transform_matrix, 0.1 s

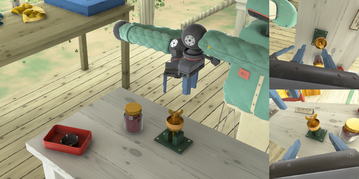R 625 -95 167, 64 52 -56, 63 -78 0, 89. L 678 5 246, 0 0 -100, 99 13 0, 50. Camera 1557 631 902, -58 -61 -53, -72 69 0
right matrix: 0.434 0.629 0.645 0.625 0.349 -0.777 0.524 -0.095 0.831 -0.002 -0.557 0.167; gripper: 0.089
left matrix: -0.130 0.992 -0.001 0.678 0.992 0.130 0.002 0.005 0.002 -0.001 -1.000 0.246; gripper: 0.050

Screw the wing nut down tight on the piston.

done
